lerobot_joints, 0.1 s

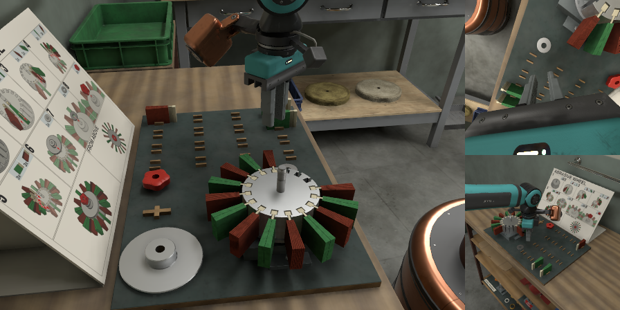R joints -3 4 101 0 75 44, 693 36 103, 0 0 -100, 66 75 0, 22. Camera 755 647 441, 2 -82 -57, -100 -1 -1
{"j1.pos": -3.2, "j2.pos": 4.3, "j3.pos": 100.9, "j4.pos": 0.3, "j5.pos": 74.7, "j6.pos": 44.5, "grip.pos": 20}

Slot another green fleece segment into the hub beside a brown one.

{"j1.pos": 2.9, "j2.pos": 3.6, "j3.pos": 103.5, "j4.pos": -0.3, "j5.pos": 72.7, "j6.pos": 9.1, "grip.pos": 20}
